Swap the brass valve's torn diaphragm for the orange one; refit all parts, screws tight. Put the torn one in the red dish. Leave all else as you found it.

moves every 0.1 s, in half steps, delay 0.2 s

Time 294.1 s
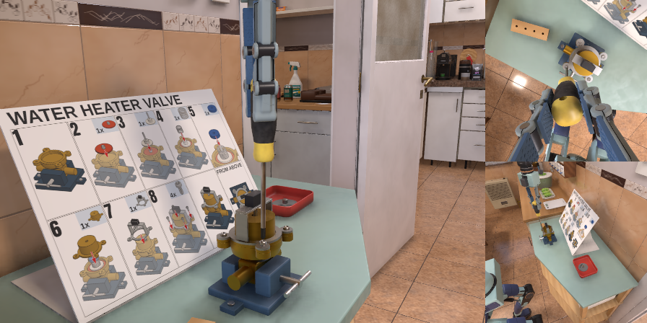C513 R507507376500600500470500595031e592438398

R501500498500382500500
R500500500500382500500
R502500501500382500500
R501500503500382500500
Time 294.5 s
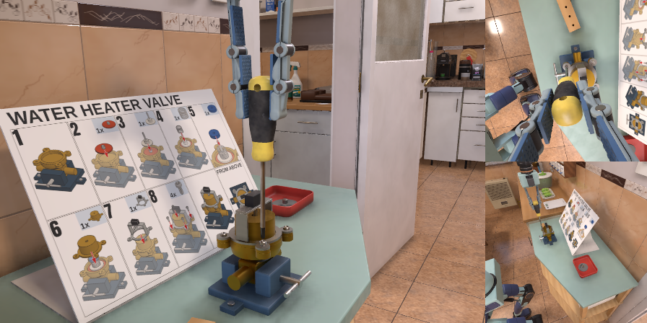C513 R507507376500600500407500537031e591439401

R502500501500392500500e491508526
R500500500500434500500
R499500502500478500500
R500500500
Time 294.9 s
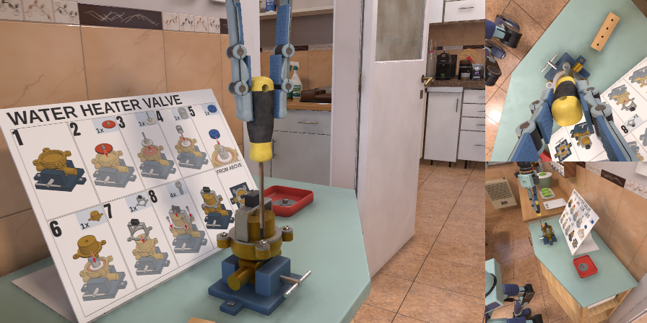C513 R507507376500600500413500451031e590440406

hold
R500498500500494500500
R500500500498462499500
R500502500498436499500
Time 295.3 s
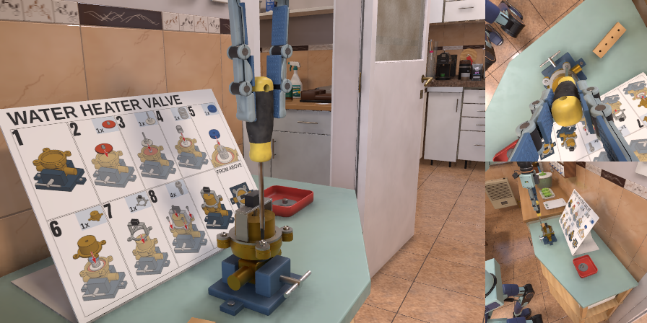C513 R507507376500600500418500443031e590440407

R499508502500458500500
R501514498500504500500
R501510498500556500500
R501506498500594500500
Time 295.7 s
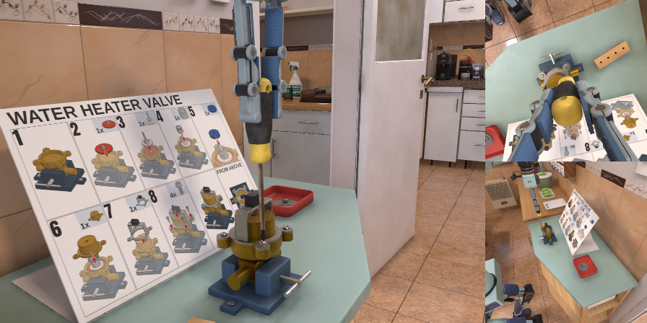C513 R507508376500600500439500420031e588441409

R499506497501610498500
R499506497501614498500
R499506497501616498500
R498506499500616500500
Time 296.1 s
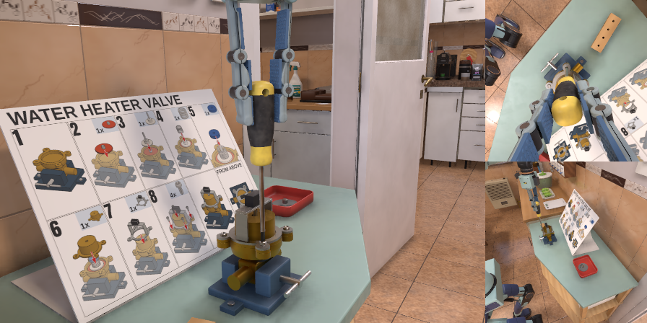C513 R507508376500600500405500468031e590440405

R498506499500616500500
R498506499500614500500
R498506499501616498500
R498506499501614498500
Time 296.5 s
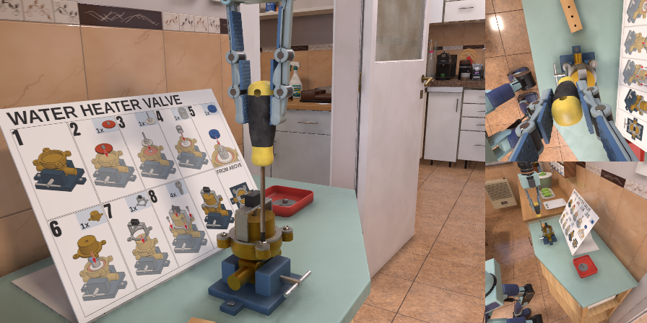C513 R507508376500600500414500552031e591439401

R500506500500616500500
R500506500500614500500
R499506502500614500500
R497506501501616498500
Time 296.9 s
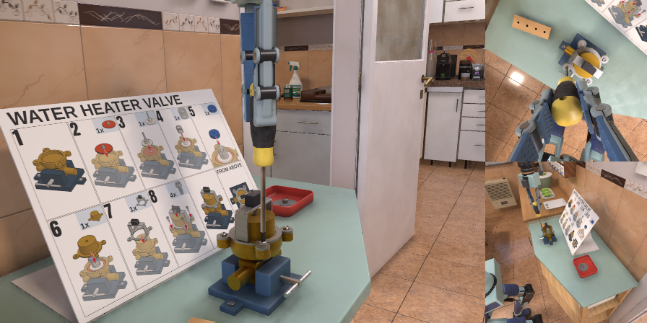C513 R507508376500600500485500599031e592438397

R499506502501616498500
R500506500500616500500
R502506501500614500500
R500506500501614498500
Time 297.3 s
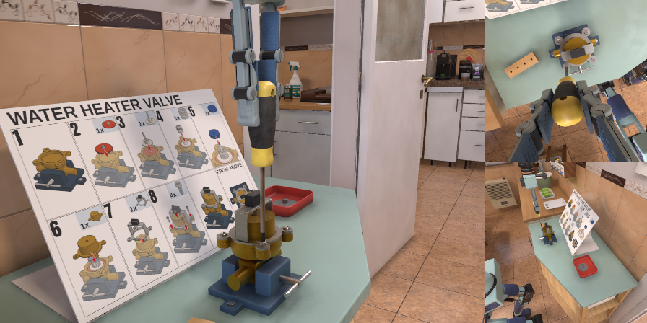C513 R506508376500600500566500575031e592438394

R500506500501616498500
R502506501500616500500e504500495
R502506501500616500500
R502506501501608498500
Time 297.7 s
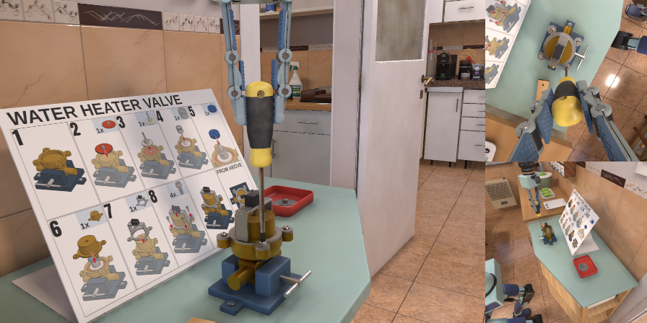C513 R507509377500600499600500499031e593437392

R501498498501566498500
R501490498502516501500
R500488500500456500500
R500494500500408500500
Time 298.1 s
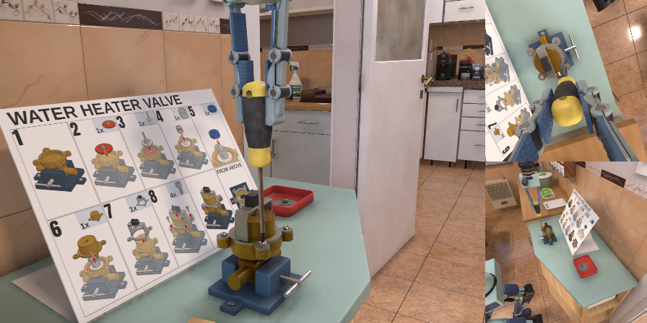C513 R507508377500600499575499434031e593437390

R498500499500386500500
R498500499500384500500
R498500499498382499500
R500500500498384499500
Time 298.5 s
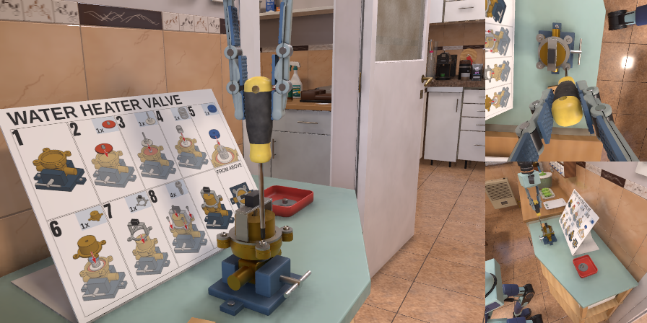C513 R507507377500600500599500485031e593437392

R501500498500386500500
R501500498500382500500
R499500497500382500500
R500500500498384499500
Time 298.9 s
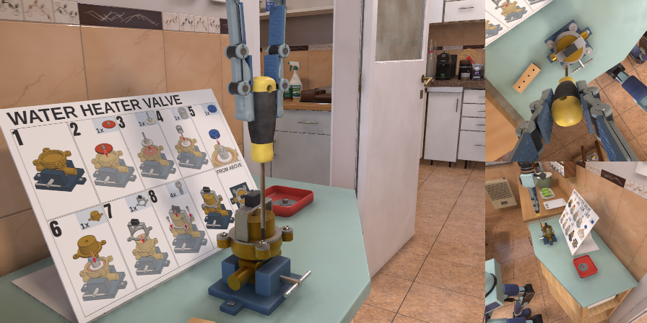C513 R507507376500600500573500568031e592438394

R500500500498384499500e496502520
R500500500500382500500
R503500499499382502500
R503500497498384499500
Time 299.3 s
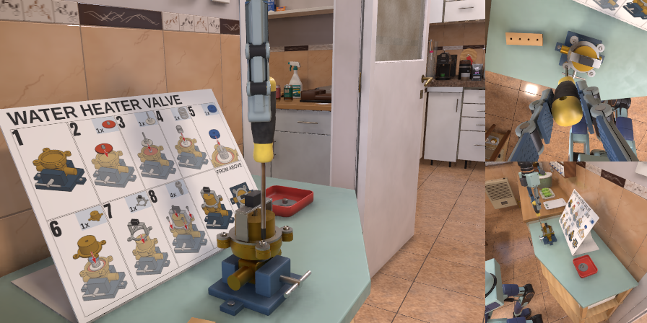C513 R507507376501600500493501600031e591438397

R502498501500382500500
R499500502500382500500
R502500501500382500500
R502500501500382500500e496506524
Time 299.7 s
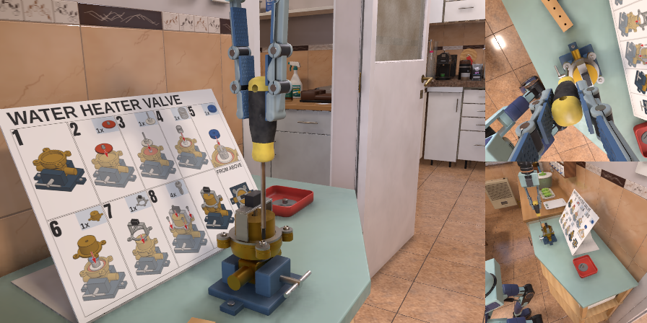C513 R507507376500600500417500556031e591439400

R502500501498384499500
R501500503498390499500
R500498500499432502500
R501498498499478502500
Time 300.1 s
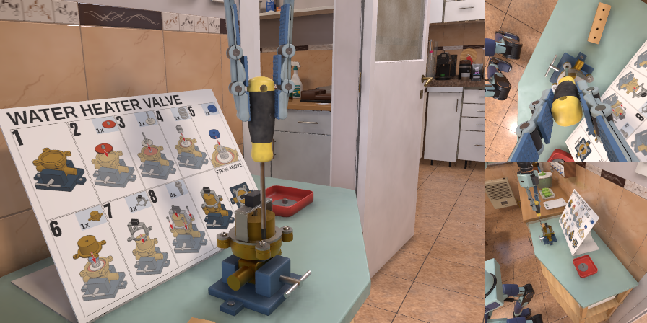C513 R507507376501600500404501470031e590440405

hold
R498500499500500500500
R500500500500494500500
R499502502500462500500
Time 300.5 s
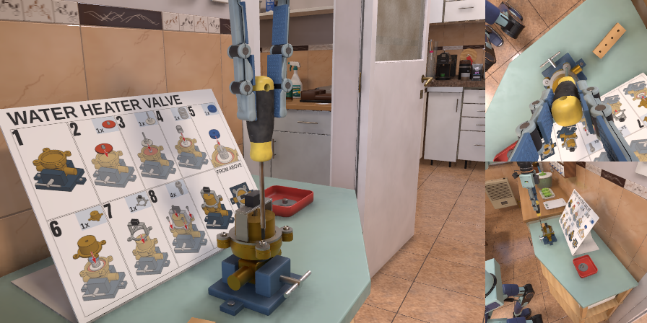C513 R507507376500600500418500443031e590440406

R499506502500434500500
R499510502501458498500
R500512500500502500500
R501510498502554501500
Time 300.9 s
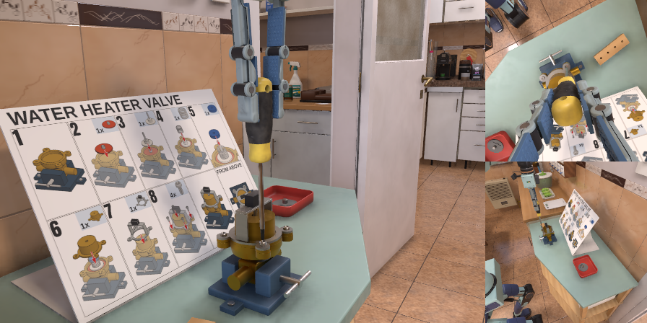C513 R507508376500600500436500423031e589441408

R501508498503594499500
R498508499501612498500
R498508499500614500500
R498508499502618501500
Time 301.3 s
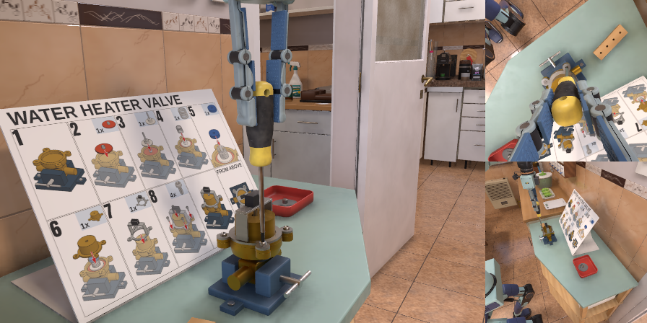C513 R507508376500600500414500449031e589440406

R498508499503616499500
R497508501500614500500
R497508501500616500500
R498508499502614501500
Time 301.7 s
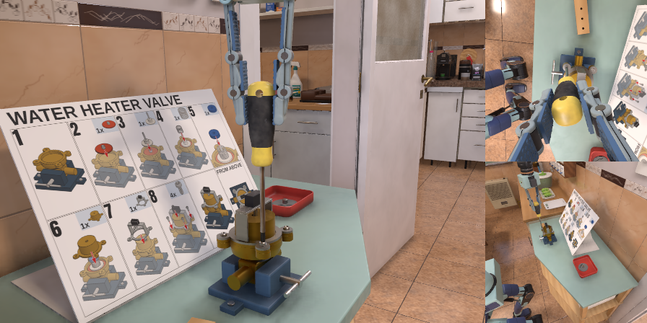C513 R507508376500600500405500531031e590439401

R498508499503614499500
R497508501502616501500
R497508503500618500500
R498508504502614501500
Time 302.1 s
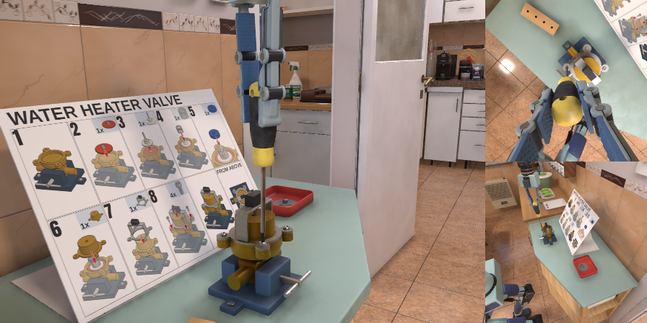C513 R507509376500600500462500593031e591438397

R499508502502614501500
R499508502502616501500
R499508502502616501500
R499508502502618501500e502500496
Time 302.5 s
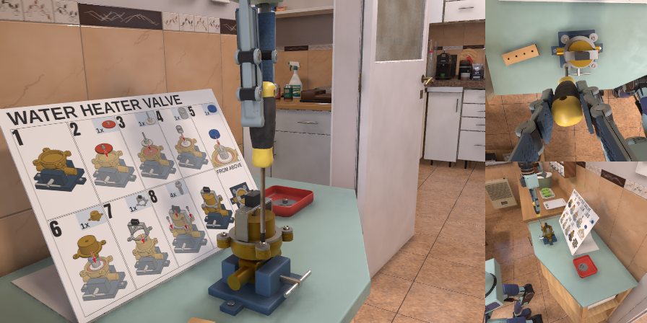C513 R507509376500600500547500588031e592438394

R499508502502618501500e502500496
R498508504500616500500
R501508503502614501500
R502508501502614501500
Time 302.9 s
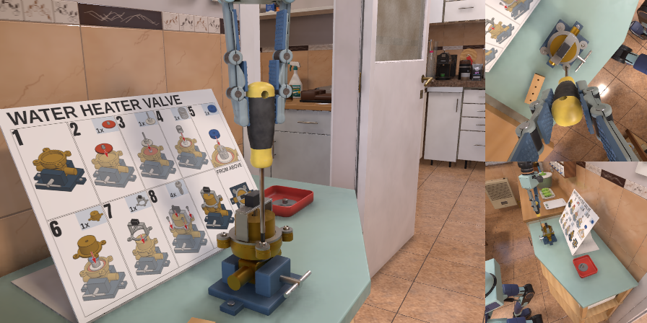C513 R507509376500600500598500521031e592438393

R502508501502608501500
R499500502501568498500
R497492501501516498500
R500490500502456501500
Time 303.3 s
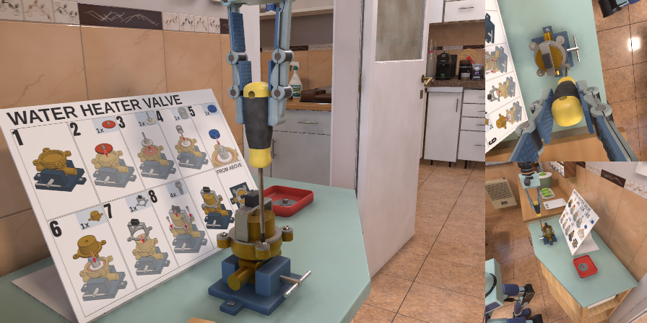C513 R507509377500600500581500441031e593437391

R500492500502408501500
R498498499500386500500
R498502499498382499500
R501500498498384499500
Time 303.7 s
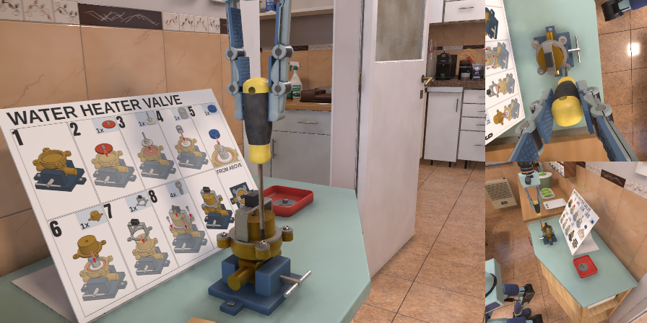C513 R507507377500600501593500464031e593437391

R501498498498384499500
R498500499500386500500
R498500499500384500500
R501500498500382500500
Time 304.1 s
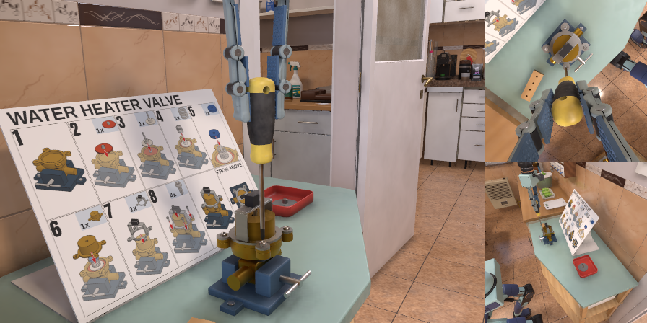C513 R507507376500600500586500551031e592438393

R500500500500384500500
R500500500499384497500
R501500498499382497500
R503500499500382500500e497502521
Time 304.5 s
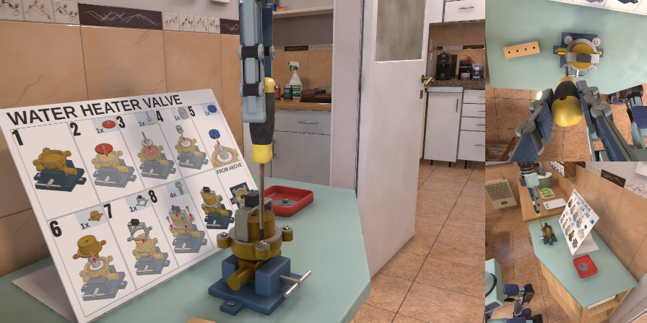C513 R506507376500600500514500599031e592438395

R504500500500382500500
R502500501498384499500
R500500500498382499500
R501500503500382500500
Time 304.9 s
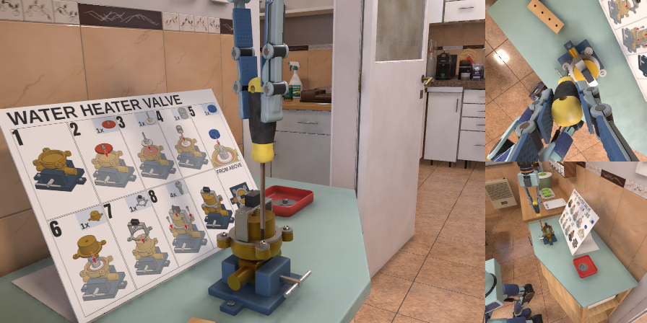C513 R507507376500600501432500573031e591439399

R502500501500384500500
R502500501498382499500
R502500501498390499500
R499500502499430502500
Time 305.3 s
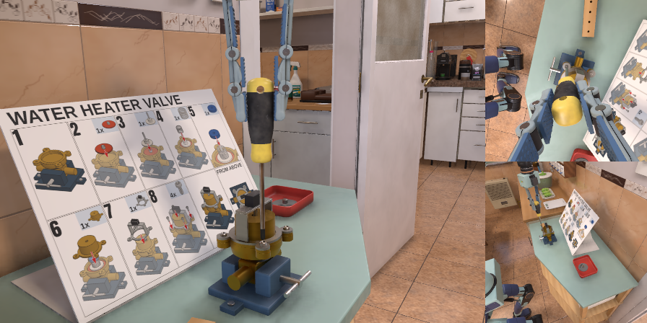C513 R507507376500600501400500492031e590439403

hold
R500498500500498500500
hold
R500500500
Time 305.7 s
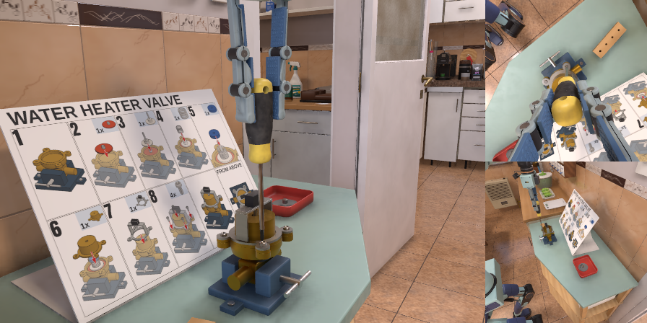C513 R507508376500600500418500443031e590440406

R500500500500492500500
R501500498500460500500
R500502500500436500500
R502510501500460500500
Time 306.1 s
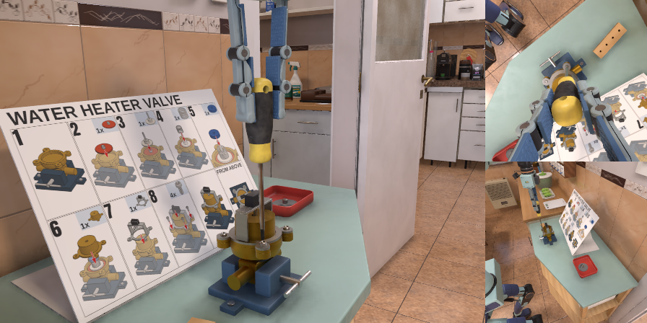C513 R507507376500600500419500441031e589440406

R501514498500502500500
R500510500500554500500
R500508500500594500500
R499508497501612498500
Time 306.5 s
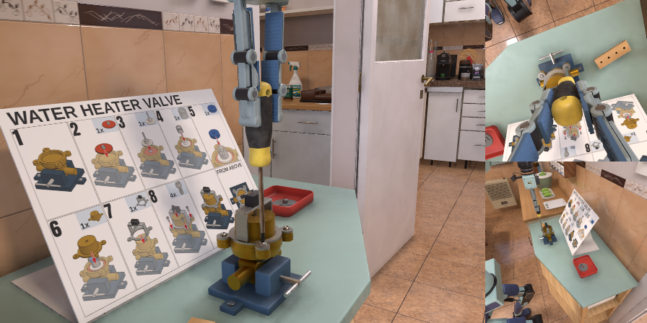C513 R507509376500600500437500423031e589441407

R499508497501616498500
R499508497500616500500
R498508499500616500500
R498508499501614498500
